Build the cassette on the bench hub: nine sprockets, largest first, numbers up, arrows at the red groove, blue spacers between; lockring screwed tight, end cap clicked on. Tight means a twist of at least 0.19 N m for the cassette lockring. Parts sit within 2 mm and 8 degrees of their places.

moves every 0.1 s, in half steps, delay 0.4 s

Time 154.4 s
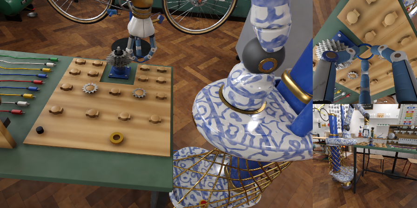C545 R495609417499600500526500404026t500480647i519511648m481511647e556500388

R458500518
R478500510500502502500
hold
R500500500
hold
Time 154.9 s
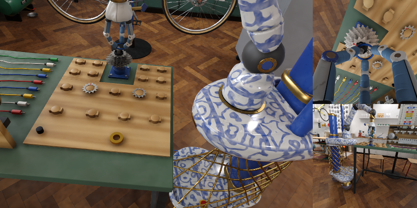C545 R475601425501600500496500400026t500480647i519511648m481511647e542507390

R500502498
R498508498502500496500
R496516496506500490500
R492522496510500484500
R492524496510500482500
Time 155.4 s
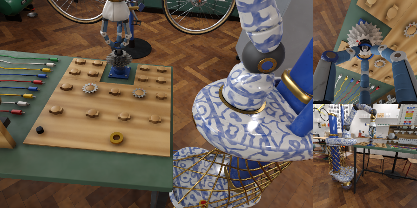C545 R474601426500600500496500400026t500480647i519511648m481511647e540508391

R494520496510500482500
R498514498508500486500
R500508498504500492500
R502504502
R504500502
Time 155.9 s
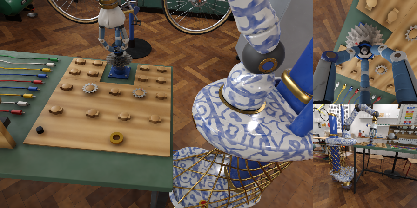C545 R473606425512599506496507400026t500480647i519511648m481511647e534512389

R506500502498500502500
R506500504494500510500
R506500504490500520500
R506500502488500522500
R504502502490500520500e528482506
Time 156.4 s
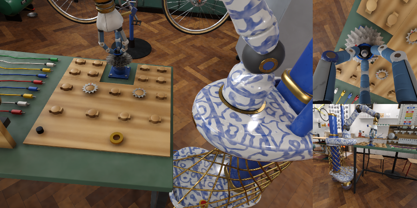C545 R473608426517598509496510401026t500480647i519511648m481511647e530515388

R500502500494500514500
R500500500
hold
hold
Rt500508496i488494493m511493494
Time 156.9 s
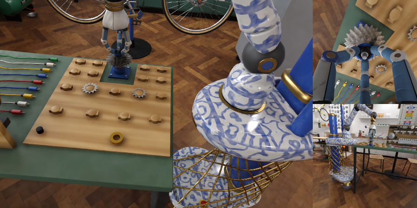C545 R474608426502600501496501400026t500480647i519511648m481511647e537510390

Rt500501498i495498496m503498497
Rt500493500i504503499m495502499
Rt500490500i506505500m492504500
Ri507506500m491505500
Ri505503500m495503500
Ri502501500
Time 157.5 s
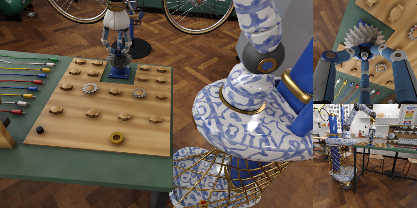C545 R474608426500600500496500400027t500479646i520510647m482511647e538510390

hold
R498490496
R492472488
R478464470500498500500
R460470446498496500500
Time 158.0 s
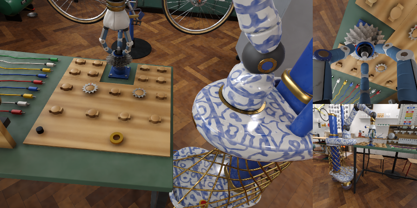C545 R474608426500600500496500400045t500469646i527515647m474515646e538510390

R446486428498492500500
R440500420500492500500
R440514420500492500500
R442530422500492500500
R450546432500492500500
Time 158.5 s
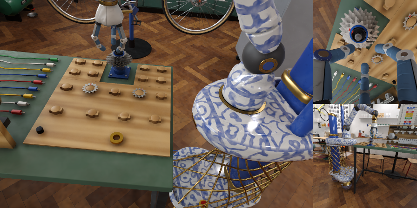C545 R469602420500600500497500400045t500469646i527515647m473515646e538509388

R460562446
R474564466498498502500
R488552482
R496532496
R500514500
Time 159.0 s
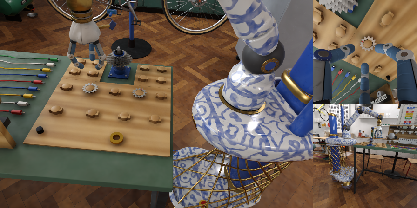C545 R454608400501600500505500400045t500469646i527515647m473515646e528517382

hold
hold
hold
hold
R500502500
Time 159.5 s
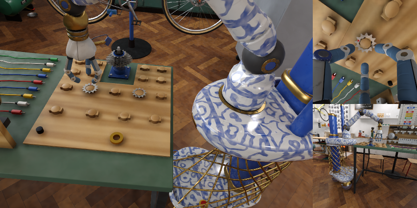C545 R450619395500600500506500400045t500469646i527515647m473515646e522522380

R502514500
R504528498
R504540498
R504542500e486514492
R502532502e490512492
R500518500e494506498
hold
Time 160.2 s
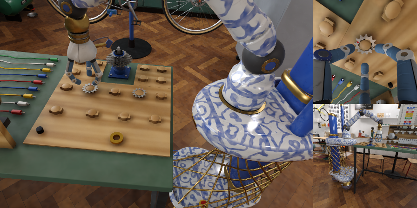C545 R450622395500600500506500400045t500469646i527515647m473515646e522523380

hold
hold
Rt500504500i496497500m504498500
hold
R500502500t500505500i495497500
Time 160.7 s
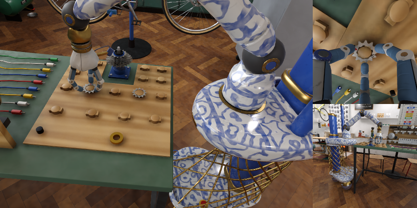C545 R451629395500600500506500400045t500470646i527515647m473515646e520525380

Rt500504500i495497500m499500500
Rt500501500i498499499m501499500
R500504500t500504498i494496497m506497498
Rt500507497i490494495m510494496
Rt500509497i487493495m512493495
R500492500
R500472500
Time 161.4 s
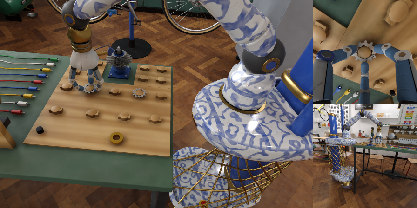C545 R451629395500600500506500400040t500473647i525515647m475514647e520525380

R502444504
R506416510500504500500
R518406526500510500500
R534412546500512500500
R548430566500514498500
R558452582500514498500
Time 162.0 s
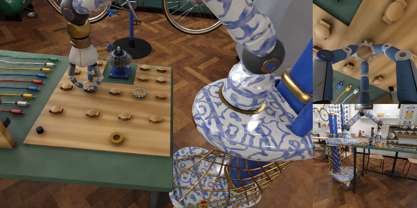C545 R451625395500600500506500400040t500473647i525514647m476514647e522523380

R562472588500514498500
R564486588500512498500
R556494576500508498500
R540500558
R524500536
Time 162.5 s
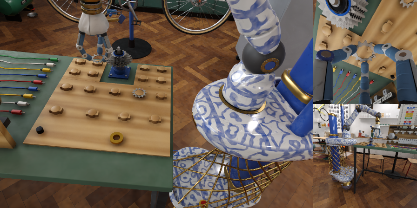C545 R461603408499600500495500400040t500473647i525514647m476514647e534512384

hold
R502500502
hold
R500500500
R500504500502500498500
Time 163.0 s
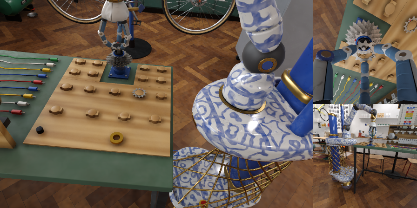C545 R473601425500600499489499401040t500473647i525514647m476514647e540508390

R498512498504500494500
R494522496504500488500e470520488
R492526496506500482500
R492524496508500482500
R496516498
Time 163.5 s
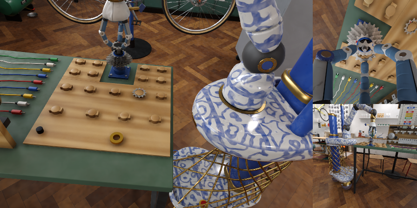C545 R474601426500600500489500401040t500473647i525514647m476514647e540508390

R502508500502500496500
R508504502
R508502504498500504500
R508502504494500514500
R506502502492500518500
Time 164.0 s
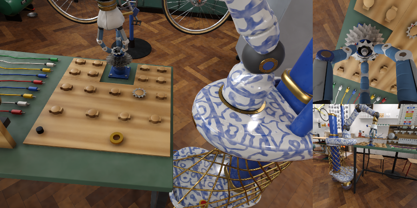C545 R472607425512599505489506401040t500473647i525514647m476514647e532514388

R504504502492500518500
R502504500496500512500
R500504500498500506500
R498504500
hold
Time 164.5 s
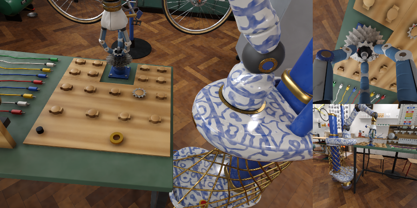C545 R474608426507600503489503401040t500473647i525515647m475514647e535511389

hold
Ri488493496
R500498500t500502499i494497498m505497498
Rt500489500i507504500m492505500
R500498500t500480500i516509500m484510500
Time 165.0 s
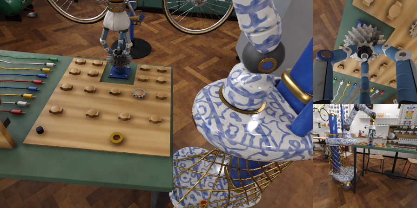C545 R474609426500600500489500401040t500473647i525514647m476514647e537510390

Rt500481500i517510500m483510500
R500494500
R502476504m495503500
R506458512
R522462538
R536478564500500498500
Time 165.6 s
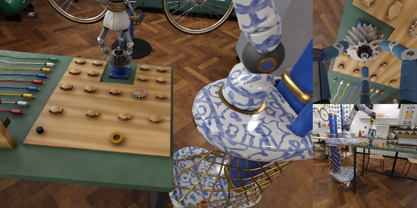C545 R474609426500600500489500401074t500454647i539522647m462522646e537510390

R546498584502498494500
R550512590504496490500
R550520594506494488500
R552522594508492486500
R552524594510492484500
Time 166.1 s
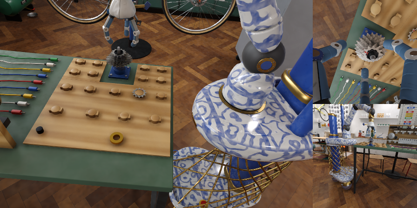C545 R479602436500600500489500401080t500452646i542524647m459524647e541508393

R552522592510492484500
R552522594510490484500e478528530
R552522594510490484500
R548522590512492484500
R546520584512492486500
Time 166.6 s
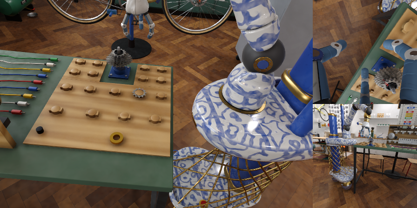C545 R493607461513599506495506400080t500452646i542524647m459524647e538512402

R536516566510492488500
R524512544508494490500
R512506522
hold
hold
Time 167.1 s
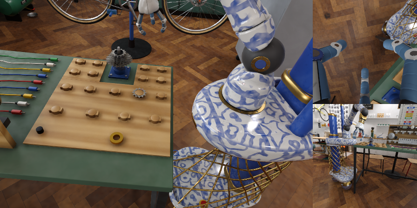C545 R507613484525596515505514401080t500452646i542524647m459524647e533520412

hold
hold
B496497500
B490491500
B483484500
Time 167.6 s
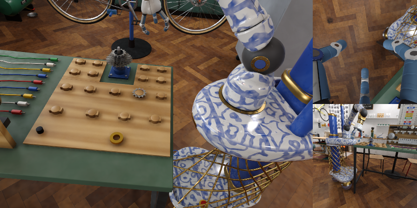C545 R509614488528594518507517402080t500452646i542524647m459524647e532522414

B477479500
B472475501
B468472501
B467470500
B468471500
B470473501
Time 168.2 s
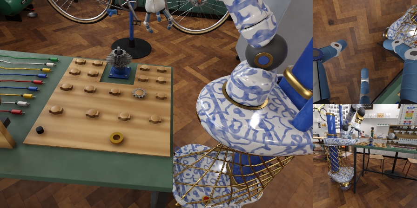C545 R515614495528594518507517402080t500452646i542524647m459524647e537522421

B474476501
B480481500
B486488500
hold
hold
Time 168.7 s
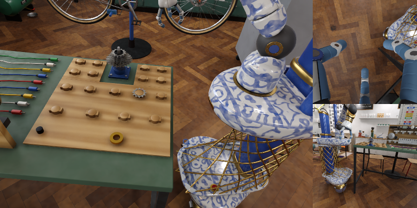C545 R528614511528594518507517402080t500452646i542524647m459524647e552522438

hold
hold
hold
hold
hold
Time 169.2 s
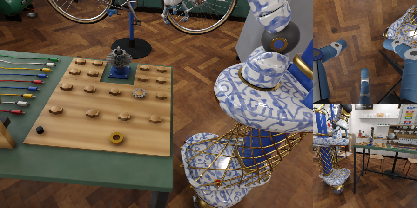C545 R535614518528594518508517402080t500452646i542524647m459524647e557522444

R500504500
R500514500e500514500
R500526500e500528500
R500536500e502538500
R500544500e500542500
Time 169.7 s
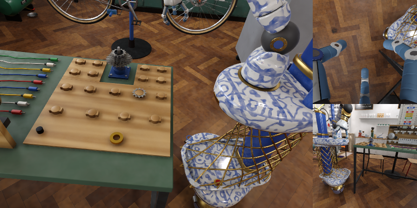C545 R534614518528594518508517402080t500452646i542524647m459524647e557522444

R500552500e498546502
R500548500e498544500
R500542500e500542500
R500540500e500542500
R500542500e500542500
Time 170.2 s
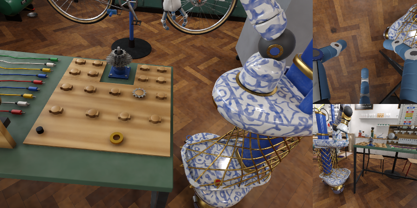C545 R534622518528594518508517402080t500452646i542524647m459524647e557529444

R500542500e500542500
R502544500e500542500
R502542500e500542500
R500540500e500542500
R498540500e500542500
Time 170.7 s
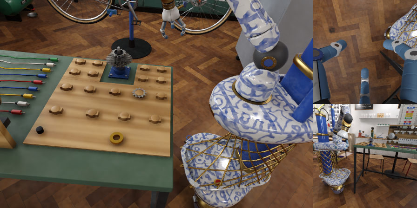C545 R534633518528594518508517402080t500452646i542524647m459524647e557541444

R500540500e500542500
R500542500e500542500
R500540500e500542500
R500540500e500542500
R500542500e500542500
